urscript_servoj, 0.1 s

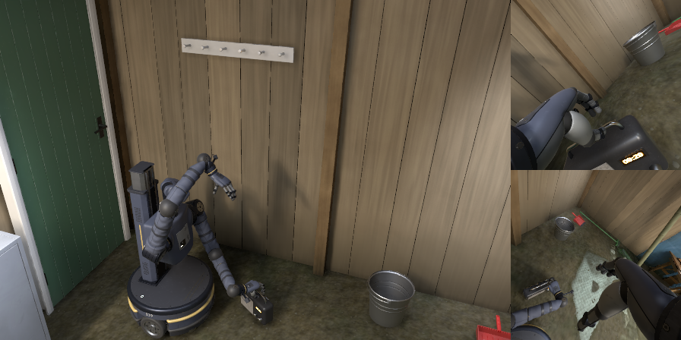R joints 158 5 -92 64 -62 104 -118, 371 37 938, 0 0 -100, 100 0 0, 96, tips 15 -12 123, 21 106 124, 4 106 125, -13 107 122, -28 104 102. L joints 27 -5 -50 66 -48 -103 99, 557 111 231, 27 42 -87, -46 -73 -50, 28, tips 15 -25 124, 23 -68 125, 7 -68 125, -10 -40 66, -21 -39 60. Torso joints 166. Camera 1237 -1806 2150, -31 83 -46, 94 35 1
servoj([2.7611, 0.0871, -1.6030, 1.1194, -1.0806, 1.8127, -2.0565]) # right
rq_move(0) # right
set_thumb([0.015, -0.012, 0.123]) # right
set_index([0.021, 0.106, 0.124]) # right
set_middle([0.004, 0.106, 0.125]) # right
set_ring([-0.013, 0.107, 0.122]) # right
set_little([-0.028, 0.104, 0.102]) # right
servoj([0.4739, -0.0800, -0.8801, 1.1539, -0.8342, -1.7965, 1.7200]) # left
rq_move(181) # left
set_thumb([0.015, -0.025, 0.124]) # left
set_index([0.023, -0.068, 0.125]) # left
set_middle([0.007, -0.068, 0.125]) # left
set_ring([-0.010, -0.040, 0.066]) # left
set_little([-0.021, -0.039, 0.060]) # left
set_torso([0.166])

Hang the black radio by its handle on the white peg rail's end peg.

servoj([2.7609, 0.0877, -1.6030, 1.1215, -1.0805, 1.8119, -2.0551]) # right
servoj([0.4955, -0.0626, -0.9122, 1.1037, -0.7840, -1.7752, 1.7698]) # left
rq_move(180) # left
set_little([-0.021, -0.039, 0.059]) # left
